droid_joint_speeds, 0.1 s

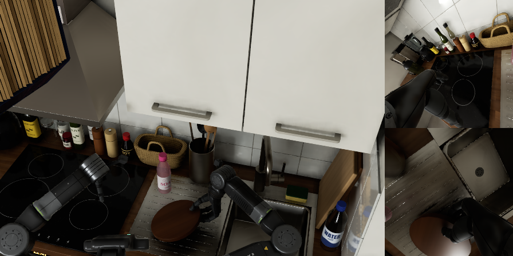R joints 66 106 -40 115 117 -91 135, 348 -415 976, 39 70 -60, -29 -53 -80, 15, tips 15 29 125, 22 60 125, 3 58 125, -12 57 120, -28 57 110. L joints 133 0 -80 73 -97 99 -108, 495 -93 1144, 0 0 -100, -100 0 0, 96, tips 15 12 123, 21 -106 124, 4 -106 125, -13 -107 122, -28 -104 102. Torso joints 184. Camera -630 154 2363, 66 -37 -65, -49 -87 0

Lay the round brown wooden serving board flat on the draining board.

[-0.13, -0.06, -0.03, 0.10, -0.24, 0.02, 0.10, 0.77, 0.000, -0.045, -0.003, 0.000, 0.060, 0.002, -0.001, 0.061, 0.004, 0.000, 0.052, 0.003, -0.003, 0.088, -0.003, 0.00, 0.00, 0.00, 0.00, 0.00, 0.00, 0.00, 0.00, 0.000, 0.000, 0.000, 0.000, 0.000, 0.000, 0.000, 0.000, 0.000, 0.000, 0.000, 0.000, 0.000, 0.000, 0.000, 0.000]
